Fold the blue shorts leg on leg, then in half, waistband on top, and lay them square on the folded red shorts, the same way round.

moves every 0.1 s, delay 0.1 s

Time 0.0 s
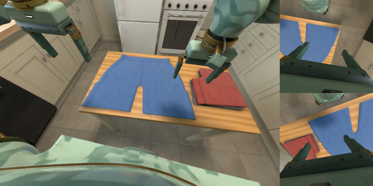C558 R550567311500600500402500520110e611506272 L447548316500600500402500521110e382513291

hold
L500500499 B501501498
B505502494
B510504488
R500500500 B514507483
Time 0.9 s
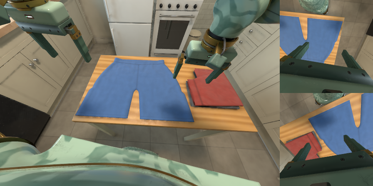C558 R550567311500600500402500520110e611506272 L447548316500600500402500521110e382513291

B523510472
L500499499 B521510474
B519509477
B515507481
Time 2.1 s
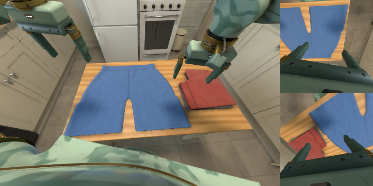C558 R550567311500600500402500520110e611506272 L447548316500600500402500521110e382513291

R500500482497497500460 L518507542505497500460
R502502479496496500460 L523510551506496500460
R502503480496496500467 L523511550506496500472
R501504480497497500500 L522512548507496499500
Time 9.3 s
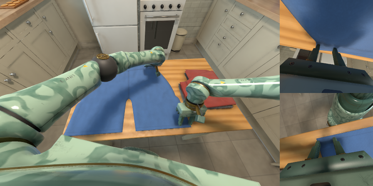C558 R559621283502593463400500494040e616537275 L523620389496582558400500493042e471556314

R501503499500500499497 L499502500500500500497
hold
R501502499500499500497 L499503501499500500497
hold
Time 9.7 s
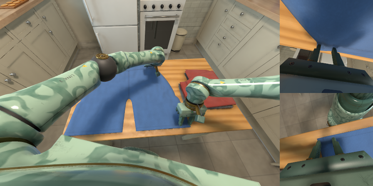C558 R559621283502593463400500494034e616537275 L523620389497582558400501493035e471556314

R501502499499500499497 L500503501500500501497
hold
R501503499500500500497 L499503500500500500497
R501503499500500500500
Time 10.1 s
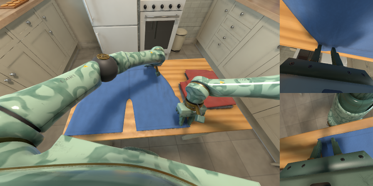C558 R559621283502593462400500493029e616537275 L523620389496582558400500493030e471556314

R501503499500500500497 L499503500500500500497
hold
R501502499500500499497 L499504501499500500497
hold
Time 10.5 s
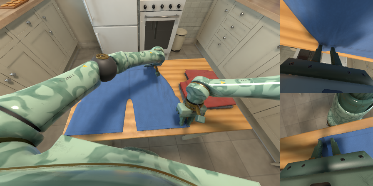C558 R559621283502593463400499494025e616537275 L523620389497581558400501494026e471556314

R501503499499500500497 L499503500500500501497
R501503499499500500500
R501503499500500499497 L500503500500500500497
R501502499 L499504501
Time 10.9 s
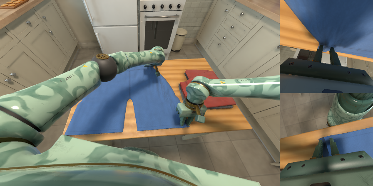C558 R559621283502593463400499494020e616537275 L523620389497581558400500494021e470556314

R501502499500500500497 L499504501499499500497
L499503500
R501503499499500500497 L500503500500500501497
hold
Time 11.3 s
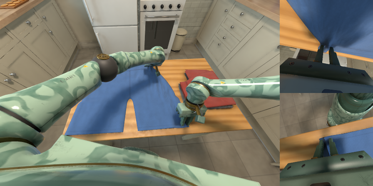C558 R559621282502593463400499494016e616537275 L523620389496582558400500493017e471556314

R501503499500500499497 L499504500500500500497
hold
R501502499500500500497 L499503500499500500497
hold
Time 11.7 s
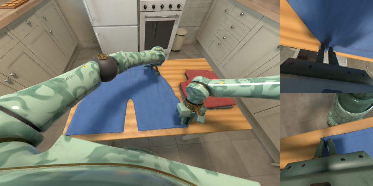C558 R559621282502593463400500494013e616537275 L523620389496581558400500493013e471556314

R501503499499500500497 L499504501500500500497
hold
R501503500500500499497 L499503500500500500497
hold
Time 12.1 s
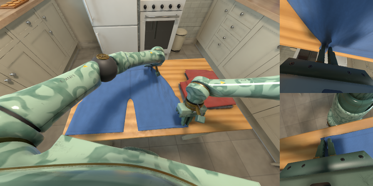C558 R559621282502593463400499494007e616537275 L523620390497581558400501493009e471556314

L499504501
hold
R501503499500500500497
L499503500
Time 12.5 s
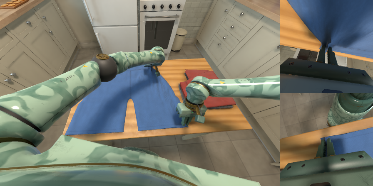C558 R559621283502593463400500494005e616537275 L523620390497581558400501494009e471556314

hold
R501502500 L499504501
hold
R501503499499500500507 L499503500
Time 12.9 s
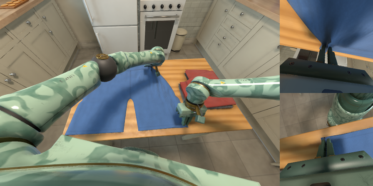C558 R559621283502593463400500494005e616537275 L523620390497581558400501494009e471556314

hold
L499504501
hold
L499503500
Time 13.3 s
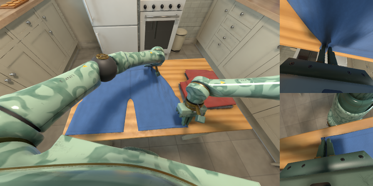C558 R559621283502593463400499494006e616537275 L523620390497581558400501494009e471556314

hold
L499504501
hold
L499503500
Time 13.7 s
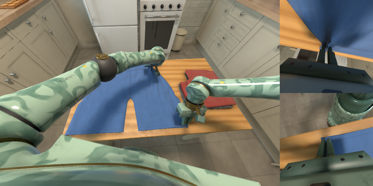C558 R559621283502593463400499494006e616537275 L523620390497581558400501494009e471556314

hold
L499504501
hold
hold
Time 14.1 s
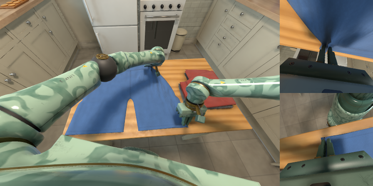C558 R559621283502593463400499494006e616537275 L523620390497581558400501494009e471556314

R499492500500500499490 L499497500499499501495
R498482501 L498491500498499501495
R497476500499499499500 L498488501
R496475499 L498487500
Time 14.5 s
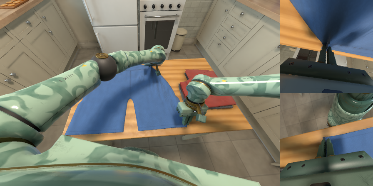C558 R558616282503593463400500493005e616533275 L523618389496582556400500493005e470555314

R495474499499500500500 L498487500
R495475499 L499488501
R495476499499500500500 L499489500
R494476499 L499490500
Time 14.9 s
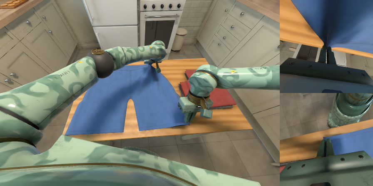C558 R556606282503592462400500493005e616528275 L522613389496582556400500493005e467552316

R492476499498500500500 L498489500
R492476499 L498489500
R491476499498500500500 L498489500
R490476498498500499500 L498489499
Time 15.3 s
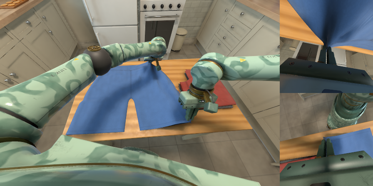C558 R553595282503592461400500493005e614522275 L522609389496582556400500493005e465550317

R488476499498500499500 L498489499
R487477499498500500500 L498489499
R487478499498500500500 L498489499
R486479499498500500500 L498490499
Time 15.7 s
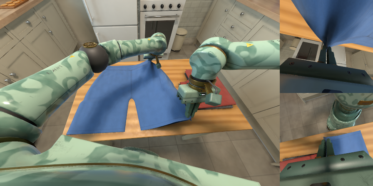C558 R548585282504591458400501493005e610518278 L521604389496582556400500493005e463548318

R485481499 L498491499
R484483499498500500500 L498492499
R483485499 L498493499
R481486499498500500500 L499494499
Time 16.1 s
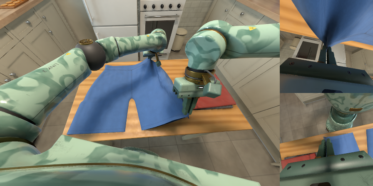C558 R541577282504590456400501493005e605514281 L520600389496582556400500493005e461547319

R479487499 L498494499e498494502
R477488499499500500500 L498494499
R476490498498500500500 L498495499
R476492498 L499496499
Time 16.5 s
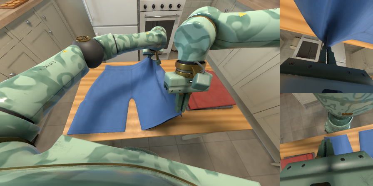C558 R532572282504589454400501493005e597513286 L519598388496582556400499493005e460545320

R485495499
R495498499
hold
hold
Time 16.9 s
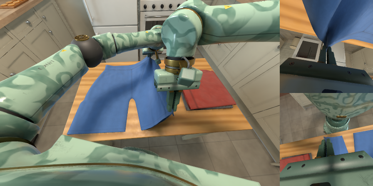C558 R527571281504588453400501493005e594513287 L519598388495582556400499493005e460545320

hold
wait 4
B500501500
B498507500
B495516500
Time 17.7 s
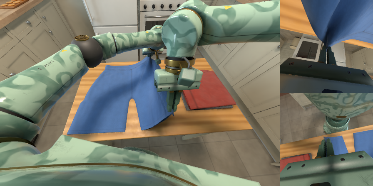C558 R527571281504588453400501493005e593513287 L519598388495582556400499493005e459545320

B492526499
B490535499
R498499499 B488542499
B486548499
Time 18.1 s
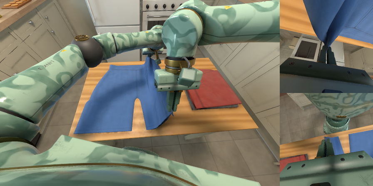C558 R527571281504588453400501493005e591513287 L519598388495582556400499493005e457545320

B484552499
B484553499
L499499499 B484553499
B485550499
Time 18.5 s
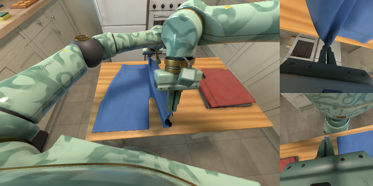C558 R527571281504588453400501493005e591513287 L519597388496582556400500493005e457545320

B486546499
B488540499
B491532499
B494522500
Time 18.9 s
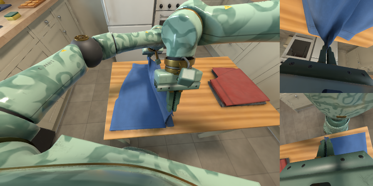C558 R527571281504588453400501493005e593513287 L519598388496582556400500493005e459545320

B496513500
hold
hold
hold
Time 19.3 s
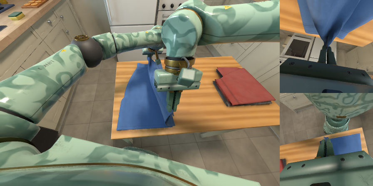C558 R527571281504588453400501493005e594513287 L519598388496582556400500493005e460545320

hold
hold
hold
hold
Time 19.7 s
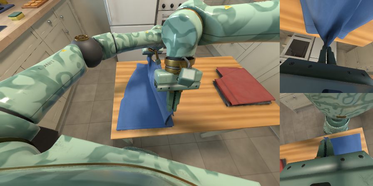C558 R527571281504588453400501493005e594513287 L519598388496582556400500493005e460545320

hold
hold
hold
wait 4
R490502499 L498501500501500497500
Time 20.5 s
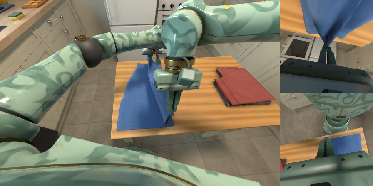C558 R527571281504588453400501493005e594513287 L519598388496582556400499493005e460545320

R480505499500500499500 L496503500501500495500
R475507499 L494504500501500494500
R477508499 L495504500501500494500
R479509498500500500500 L496504500501500494500
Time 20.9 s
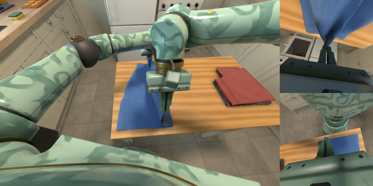C558 R519573281505588453400502493005e585515291 L518599388501582558400506493005e454546321

R479510498500500499500 L496504500501500494500
R479510499 L495504501501500493500
R480511499501500499500 L495505501500500493500
R482513498 L496505500500500494500
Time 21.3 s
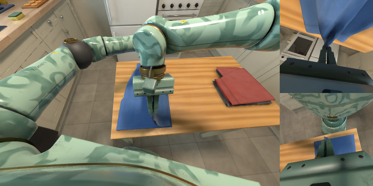C558 R510578281507588453400504493005e576518295 L516601389509581558402516493005e448548321

R483514499500500499500 L496505500501500495500
R483515499500500499500 L496506500501500495500
R483516499501500499500 L497507500501500495500
R484517498501500499500 L497507500501500495500
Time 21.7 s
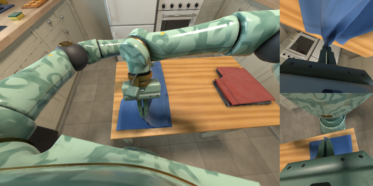C558 R503584281508588453400505492005e568522297 L514604389515580559403524493005e443551321

R485519498500500498500 L497506500500500495500
R486519499 L496507501500500495500
R486519499500500499500 L496507501501500495500
R488519499501500499500 L497507500501500494500
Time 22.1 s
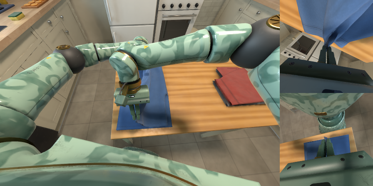C558 R496592280510588453401508492005e560528298 L513607389521578559405531493005e439554320

R489520498501500498500 L498507499501500494500
R489520498 L497507500501500494500
R490520499500500498500 L497506500501500493500
R491521499 L497507500501500493500
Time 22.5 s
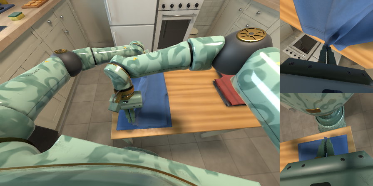C558 R491601280513588454401510492005e553533298 L512610389528575560408539493005e435557319

R492522498500500498500 L498507500501500493500
R493522498501500498500 L498507500500500494500
R494521499 L498507500500500494500
R496513500500500499500
